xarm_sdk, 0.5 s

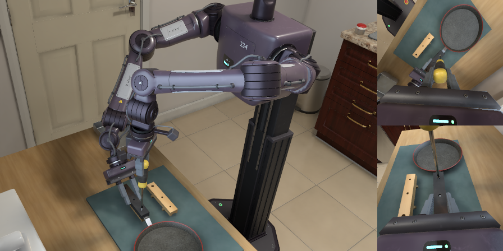R 562 94 56, -7 73 -68, 100 9 -1, 30. L 556 153 243, 0 0 -100, 73 68 0, 29. Base. Camera 925 927 1042, -45 -67 -60, -86 51 7
right.set_servo_cartesian([562.5, 94.2, 55.9, -179.5, -47.0, 95.0])
right.set_gripper_position(229)
left.set_servo_cartesian([556.1, 153.1, 242.8, 179.9, -0.1, 132.9])
left.set_gripper_position(221)
base.move(0.0, 0.0, 0.0)

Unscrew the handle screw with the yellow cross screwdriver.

right.set_servo_cartesian([562.7, 94.3, 55.6, -179.5, -47.0, 95.0])
right.set_gripper_position(0)
left.set_servo_cartesian([555.7, 152.1, 245.0, 180.4, -0.2, 187.4])
left.set_gripper_position(4)
